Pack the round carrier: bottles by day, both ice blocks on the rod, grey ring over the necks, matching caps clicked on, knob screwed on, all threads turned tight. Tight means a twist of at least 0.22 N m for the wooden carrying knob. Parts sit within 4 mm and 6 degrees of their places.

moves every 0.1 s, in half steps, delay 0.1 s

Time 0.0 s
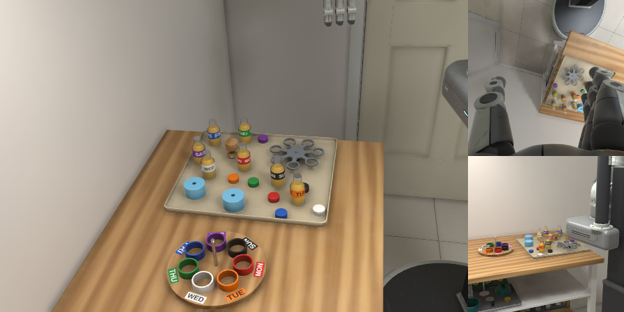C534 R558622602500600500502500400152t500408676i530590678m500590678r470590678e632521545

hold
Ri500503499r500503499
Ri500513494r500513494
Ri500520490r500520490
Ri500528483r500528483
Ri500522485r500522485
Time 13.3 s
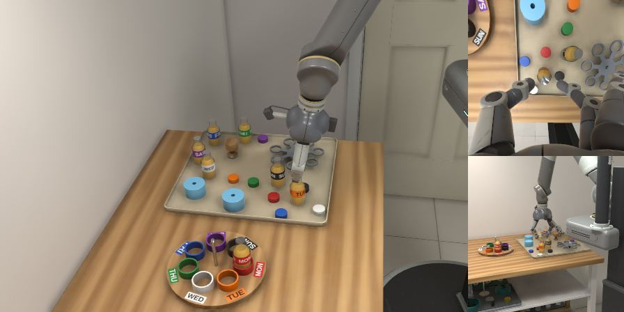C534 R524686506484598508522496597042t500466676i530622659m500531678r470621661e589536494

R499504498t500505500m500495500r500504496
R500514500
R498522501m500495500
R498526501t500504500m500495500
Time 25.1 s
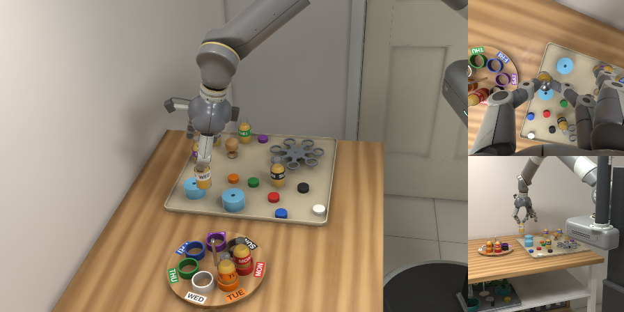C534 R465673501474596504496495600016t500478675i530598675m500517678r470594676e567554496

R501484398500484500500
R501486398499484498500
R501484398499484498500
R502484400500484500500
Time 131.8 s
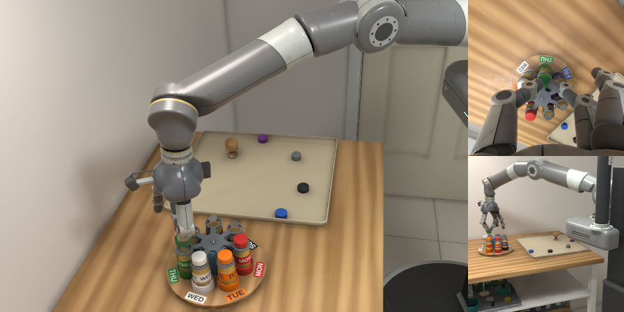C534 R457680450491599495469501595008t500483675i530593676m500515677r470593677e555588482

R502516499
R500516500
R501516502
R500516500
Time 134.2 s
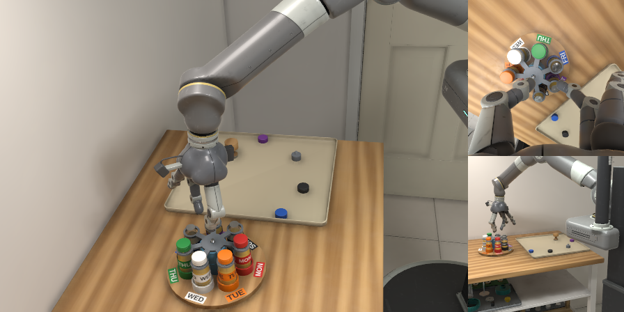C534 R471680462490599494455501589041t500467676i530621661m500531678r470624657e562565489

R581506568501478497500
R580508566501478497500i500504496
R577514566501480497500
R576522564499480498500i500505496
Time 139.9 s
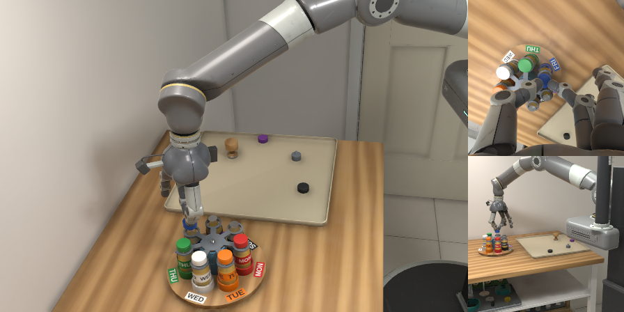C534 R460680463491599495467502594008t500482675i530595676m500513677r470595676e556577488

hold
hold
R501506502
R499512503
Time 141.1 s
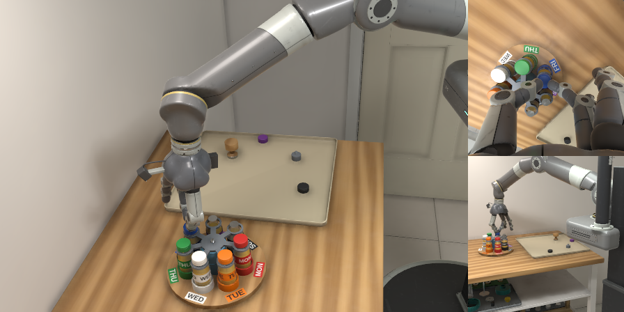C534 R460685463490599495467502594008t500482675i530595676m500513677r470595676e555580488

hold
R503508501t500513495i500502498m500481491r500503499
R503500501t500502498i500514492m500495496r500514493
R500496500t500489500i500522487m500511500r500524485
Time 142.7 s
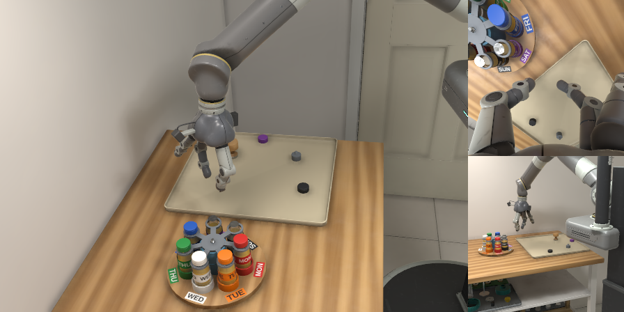C534 R473683500492599493445501583042t500467676i530625657m500532678r470625657e561559510

R536512600499480498500
R534510601500482500500
R536510600500482500500
R537510598500482500500e513492569
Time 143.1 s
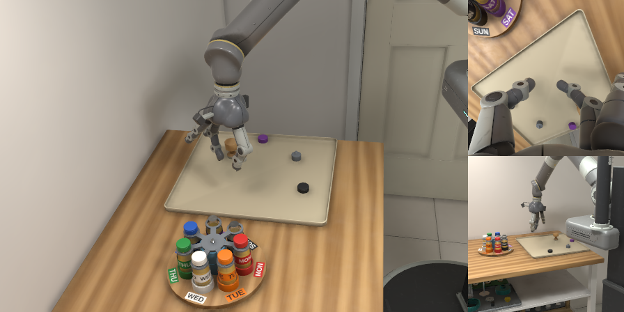C534 R481685522493599492433501574042t500467676i530625657m500532678r470625657e564555523

R538512599501482497500
R536512600499482498500
R536512600500480500500
R536512600500480500500
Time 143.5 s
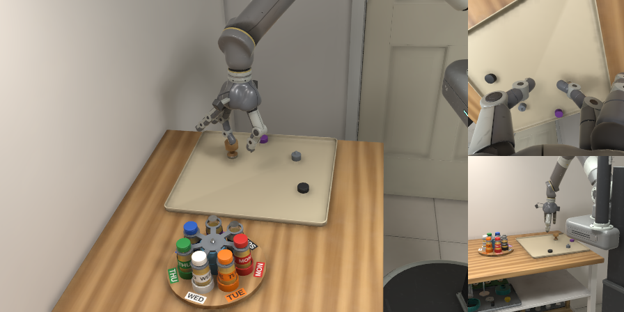C534 R490688544495599491423502563042t500467676i530625657m500532678r470625657e567554538

R538514599500482500500
R535520598500482500500
R533524595500482500500
R531534585500486500500
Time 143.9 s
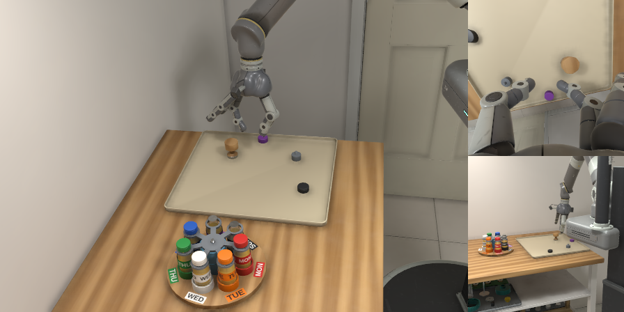C534 R498691566496599490414501551042t500467676i530625657m500532678r470625657e571556551

R527544571502488499500
R517542545502492499500
R507532519500496500500
R502518504
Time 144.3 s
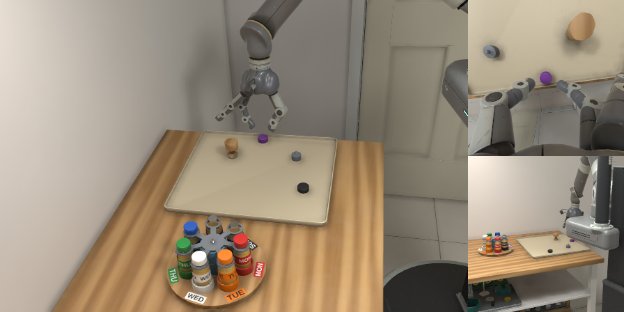C534 R504700581497599490409502542042t500467676i530625657m500532678r470625657e571562561

hold
hold
hold
R500508500t500505500m500495500
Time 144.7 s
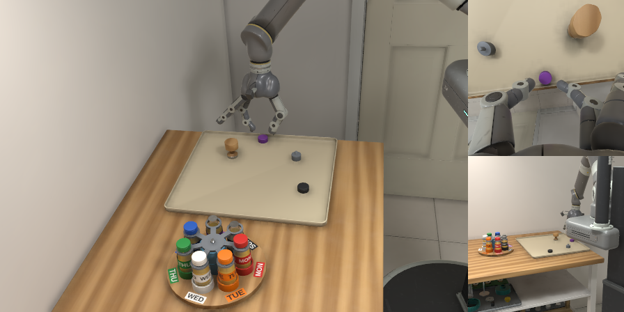C534 R504702582497599490409502542042t500467676i530625657m500532678r470625657e571564562

R497518499
R497522499t500505500m500495500
R500520500t500505500m500495500
R500512500t500505500m500495500
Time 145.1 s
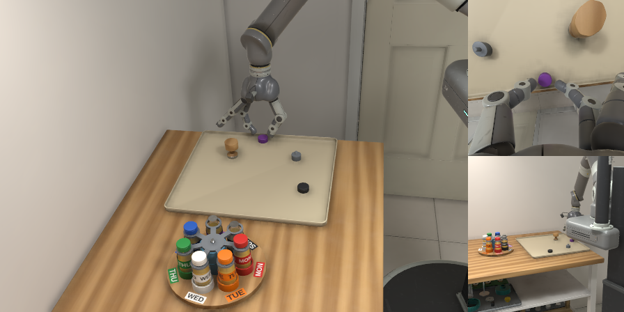C534 R504705582497599490409502542033t500471676i530625657m500527678r470625657e569566563

Rt500505500m500495500
Rt500505500m500495500
Rt500505500m500495500
Rt500505500m500495500
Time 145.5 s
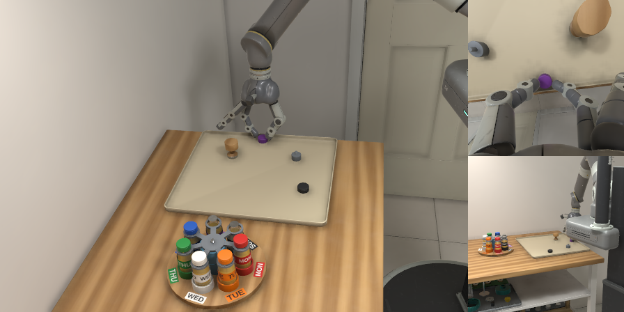C534 R504707582497599490409502542022t500476676i530625657m500521678r470625657e569567563

Rt500505500m500494500
Rt500503499m500494498
Rt500503498i500497502m500492496r500497502
Rt500506498i500496503m500490496r500496503
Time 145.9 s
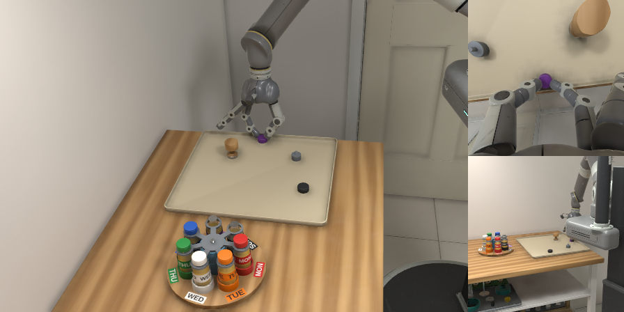C534 R503707582497599490409501542014t500480676i530625657m500517678r470625657e569567563

Ri500495504r500496503
Rt500505499i500494505m500492498r500493505
Ri500494505m500491497r500494505
Rt500505498i500493505m500490496r500494505
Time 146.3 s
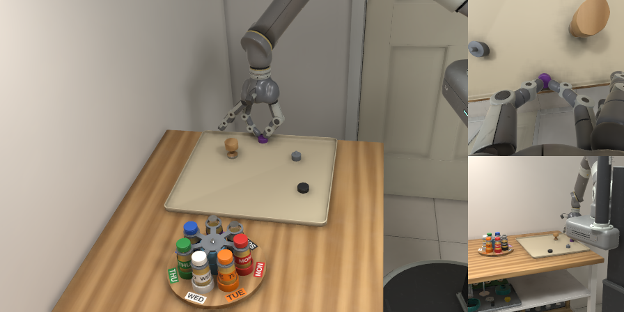C534 R503707582497599490409501542008t500483675i530618662m500515677r470618662e569567563

Rt500506498i500493505m500489496r500494504
R502502499i500494504m500488496r500494504
R502500499t500507498i500495503m500487495r500494504
R502498499t500508497i500496503m500486494r500496503
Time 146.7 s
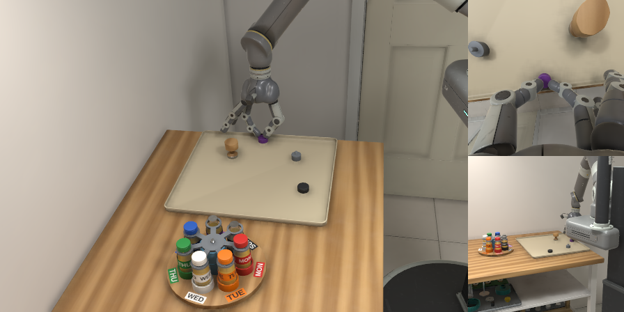C534 R503707582497599490409501542008t500483675i530611668m500514678r470611667e569567563

R500496500t500509496i500496503m500485493r500496503
R500494500t500510496i500496502m500484493r500496502
R499484498m500483492r500496502
R497472495t500512495i500497502m500482491r500497502
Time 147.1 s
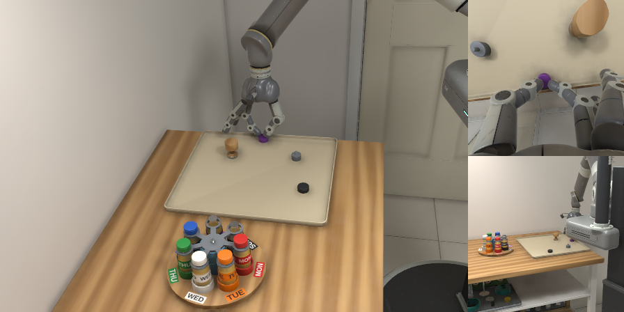C534 R504706582497599490409502542008t500483675i530605671m500514677r470605671e569566563

R492458473502506499500i500497502m500481491r500497502
R486450447502510499500t500513494i500496502m500480490r500496502
R480454423500514500500t500514494i500496502m500479490
R476464412499516498500i500496502m500478489r500496502
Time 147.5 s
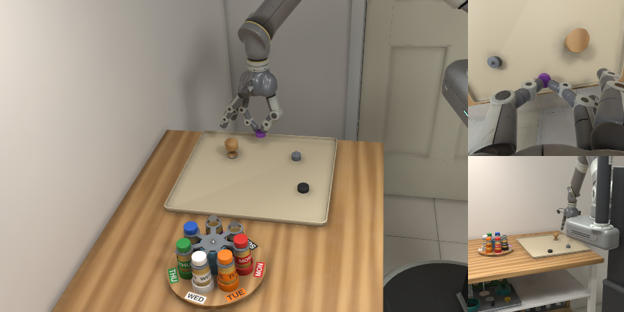C534 R501696574496599491412501547008t500483675i530601673m500514677r470601673e570560557

R474472406499518498500t500515493i500496502m500477488r500496502
R475474404500518500500
R475476404500518500500i500496502r500496501
R473476404500518500500
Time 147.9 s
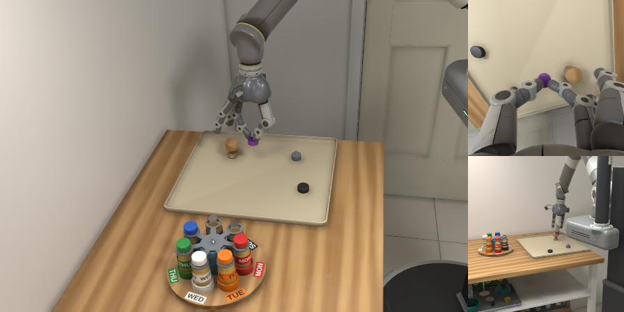C534 R495690553495599491419501559008t500483675i530597675m500514677r470597675e569554544

R473478404500516500500
R475478404500518500500e496492449
R475478404500518500500e496496449
R473478404498518501500
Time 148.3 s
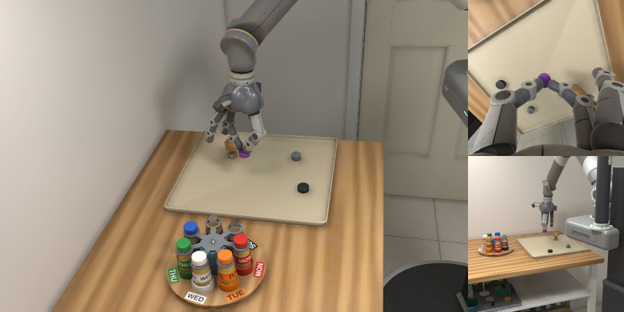C534 R489685531494600492428501570008t500483675i530595676m500514677r470595676e568551531

R472478403498518501500
R474478402500516500500
R475478404500516500500
R473480404500518500500
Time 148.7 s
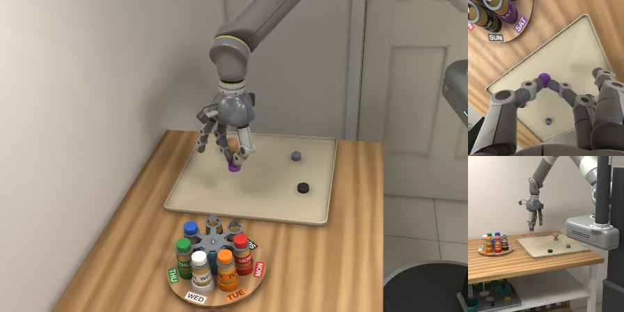C534 R483680510493599492438502579008t500483675i530595676m500514677r470595676e567551518

R473480404500518500500
R475482404501518502500
R474486402501518502500
R472492403500518500500
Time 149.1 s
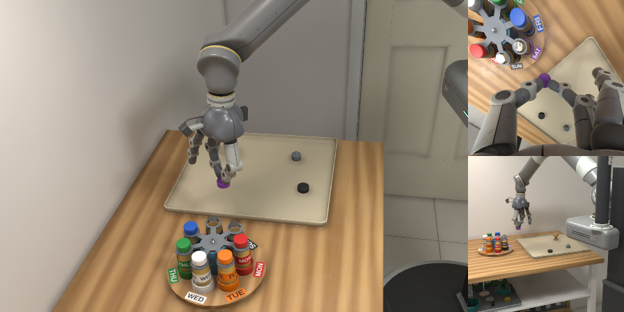C534 R477676488492599494450501587008t500483675i530595676m500514677r470595676e566554505

R475506413500516500500
R480520425498514501500
R489526452499508503500
R493524481501504502500
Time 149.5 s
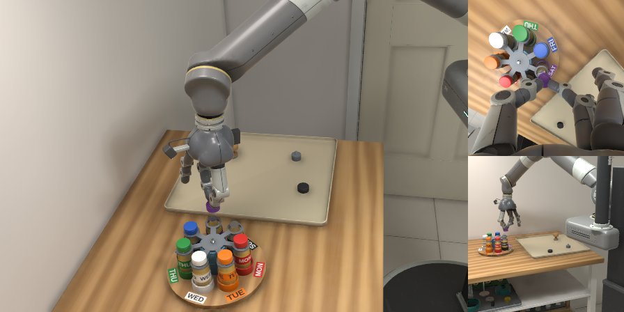C534 R472678470492600495461502592008t500483675i530595676m500514677r470595676e563561493

R497514495
R499506498498500501500
hold
R501500502
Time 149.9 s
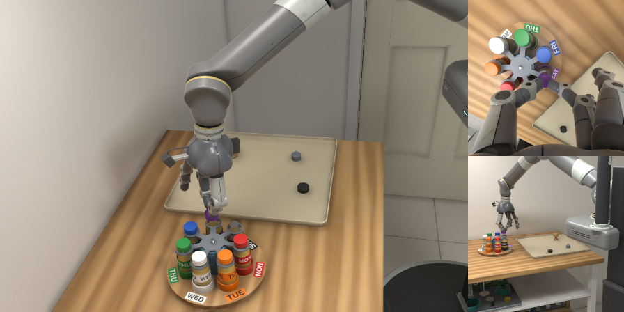C534 R472681469491599495462501592008t500483675i530595676m500514677r470595676e562564491

hold
R501504502
R504510503
R503516501
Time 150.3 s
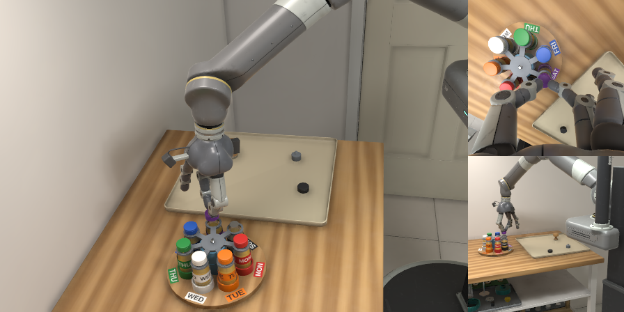C534 R472681469491599495462501592008t500483675i530595676m500514677r470595676e562564492

R500516500
R498516501
R500514500
R501514502
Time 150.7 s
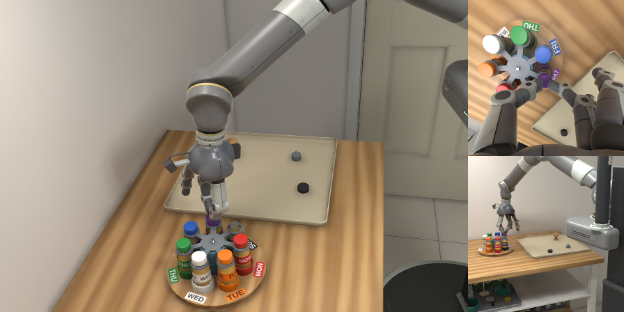C534 R472684469491599494462502592008t500482675i530595676m500514677r470595676e561565491

R501520502
hold
hold
R502508499t500515494m500477490
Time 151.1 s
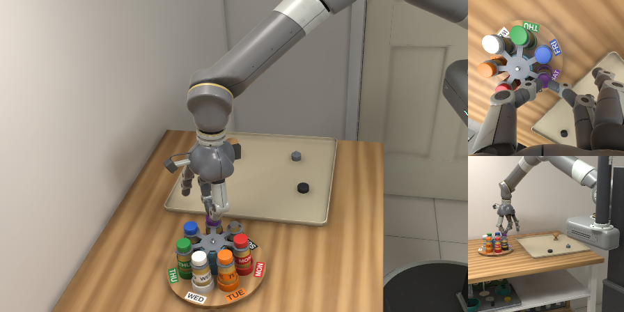C534 R472685469490599494462502592008t500482675i530595676m500513677r470595676e561566492

R502500499t500508496i500507496m500486493r500508497
R500494500t500495500i500517491m500504499r500519490
R501490502t500486501i500522486m500516501r500524486
R501478502t500484501i500520486m500519502r500521485
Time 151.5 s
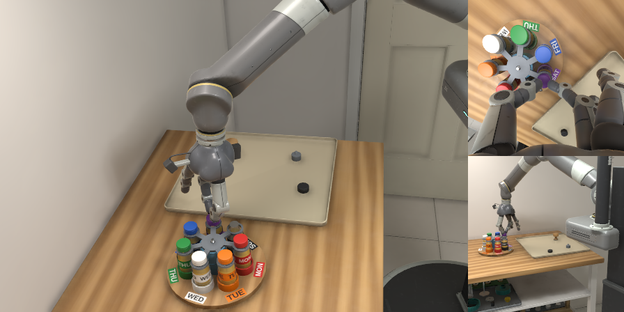C534 R472684469491599494462502592010t500481675i530606671m500514676r470607670e561565491

R507472506500502500500t500488501i500514489r500513490
R526476523502506499500i500509493m500506500
R550486545501508497500m500502500r500505496
R565502558501512497500
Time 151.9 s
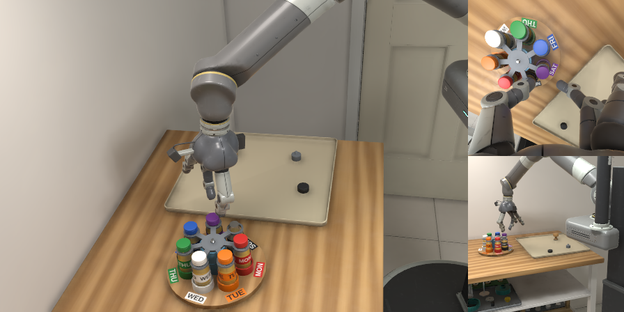C534 R476679473491599495464501593040t500467676i530624657m500531678r470623659e564560492

R572518564501514497500
R573530565500514496500
R571534566500514496500
R573536565501512497500
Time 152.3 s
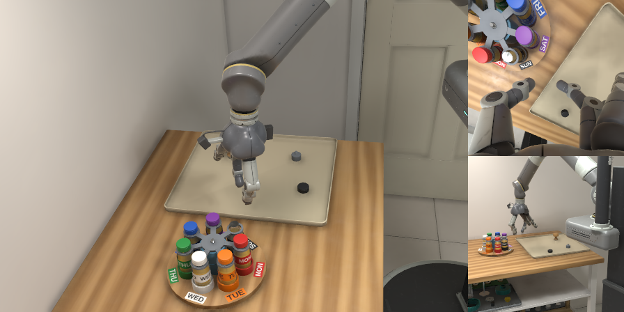C534 R492684487493600496474502597041t500467676i530625657m500531678r470623658e570551497

R572534564501512497500
R572534564500514496500
R572536564502514495500
R570536564503512496500
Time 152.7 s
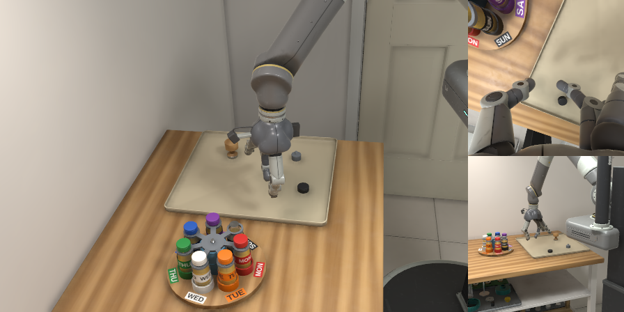C534 R508692501494600497484502599041t500467676i530625657m500531678r470623658e573546503

R569534563501512497500e502492537
R567532559501512497500
R559528554501512497500
R544520537499508498500
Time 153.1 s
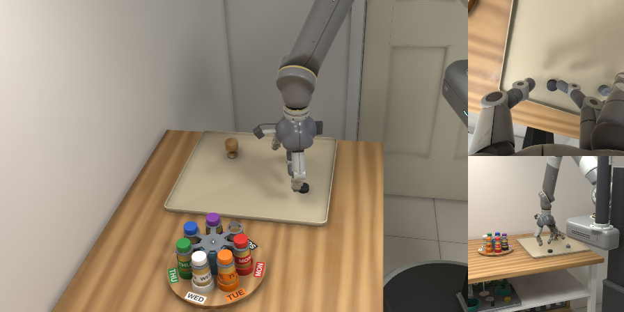C534 R523699514496600498493501600041t500467676i530625657m500531678r470623658e574544510

R528512522499504498500
R512506512
hold
R500500500
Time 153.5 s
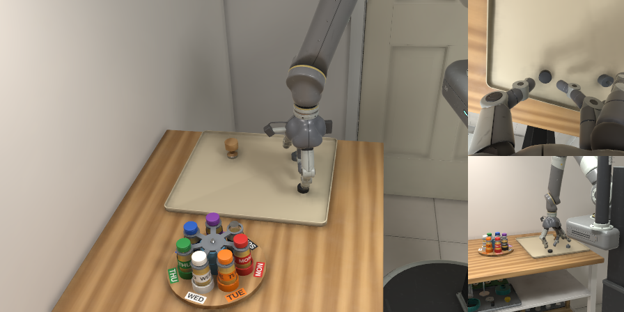C534 R528702519496600498497502600041t500467676i530625657m500531678r470623658e574544514

hold
R500502500t500504500m500496500
R498510501t500505500m500495500
R498518501502502499500t500505500m500495500
R500522500t500505500m500495500
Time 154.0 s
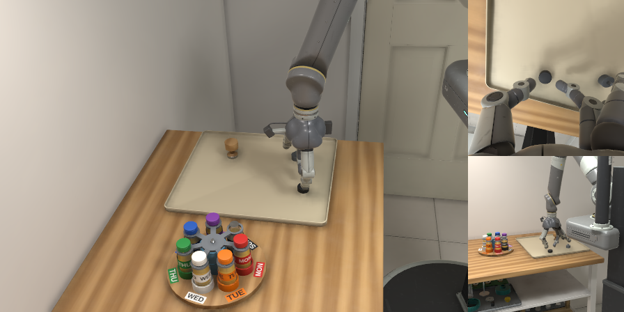C534 R528703519497600498497502600036t500469676i530625657m500528678r470623658e573545514

R500522500t500505500m500495500
R500512500t500505500m500495500
Rt500505500m500495500
Rt500505500m500495500
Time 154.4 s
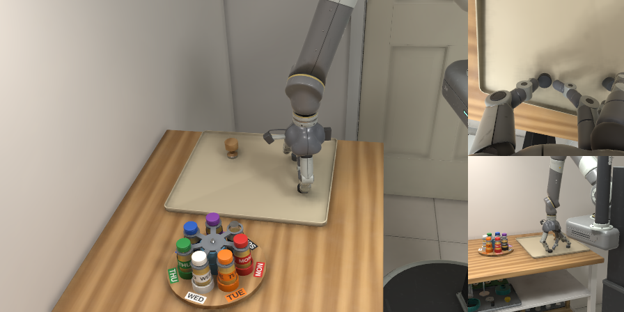C534 R528707519497600499498501600025t500475676i530625657m500523678r470623658e570548514

Rt500505500m500495500
Rt500505500m500495500
Rt500505500m500499500
Rt500505500
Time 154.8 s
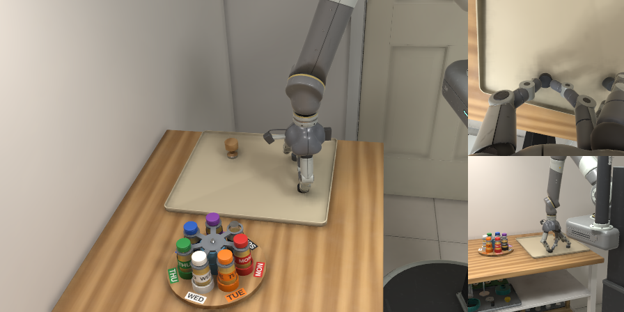C534 R528707519497600499498501600015t500479676i530625657m500518678r470623658e570548514

Rt500506500m500501500
Rt500506500
R501502502t500506500
Rt500507499
Rt500502499m500497499r500501499
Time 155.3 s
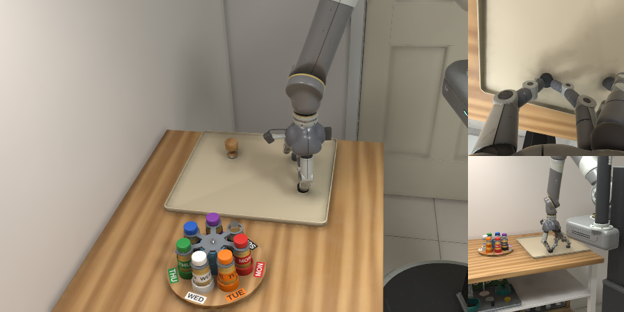C534 R528706519497600499497501600010t500485676i530625657m500519679r470623658e570547514

Rt500507497i500497503m500487496r500499500
Rt500513494i500493506m500478491r500496503
Rt500517492i500493506m500472488r500493506
R500502500i500492506r500493505
